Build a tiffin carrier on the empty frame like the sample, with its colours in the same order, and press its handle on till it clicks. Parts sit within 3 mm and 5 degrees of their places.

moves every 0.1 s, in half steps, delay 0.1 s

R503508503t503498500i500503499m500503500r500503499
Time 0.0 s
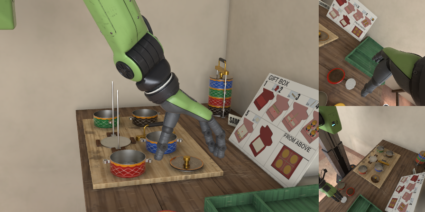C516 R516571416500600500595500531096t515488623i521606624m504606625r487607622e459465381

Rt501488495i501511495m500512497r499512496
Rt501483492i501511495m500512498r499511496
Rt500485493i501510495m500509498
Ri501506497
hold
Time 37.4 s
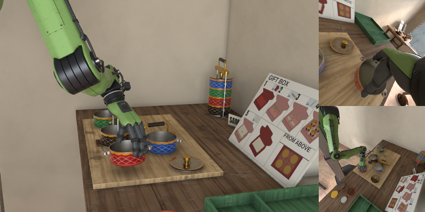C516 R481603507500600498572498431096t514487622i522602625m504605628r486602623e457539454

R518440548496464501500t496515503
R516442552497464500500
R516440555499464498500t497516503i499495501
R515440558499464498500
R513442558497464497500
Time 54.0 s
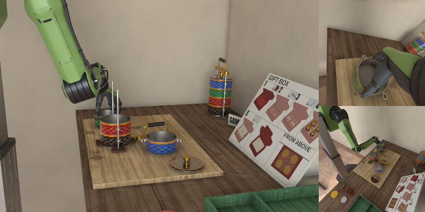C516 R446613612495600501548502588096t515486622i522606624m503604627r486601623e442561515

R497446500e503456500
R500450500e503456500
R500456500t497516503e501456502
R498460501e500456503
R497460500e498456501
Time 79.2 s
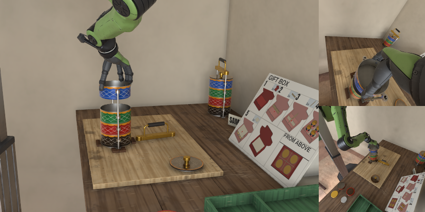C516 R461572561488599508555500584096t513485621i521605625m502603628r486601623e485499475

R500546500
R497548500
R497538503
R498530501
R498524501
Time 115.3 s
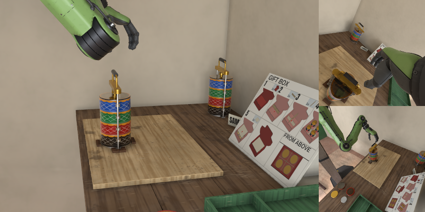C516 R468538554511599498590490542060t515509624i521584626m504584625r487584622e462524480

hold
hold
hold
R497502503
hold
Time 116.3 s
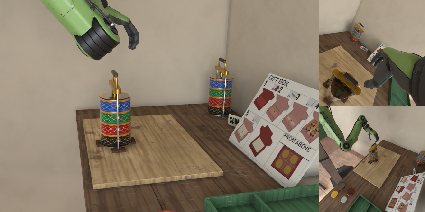C516 R468537554511599498590490542060t515509624i521584626m504584625r487584622e462524480

hold
hold
hold
hold
hold
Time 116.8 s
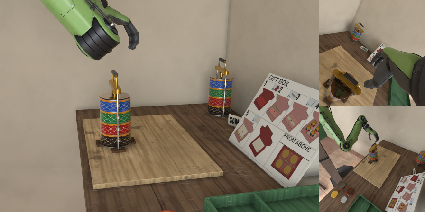C516 R468538554511599498590490542060t515509624i521584626m504584625r487584622e462524480

done
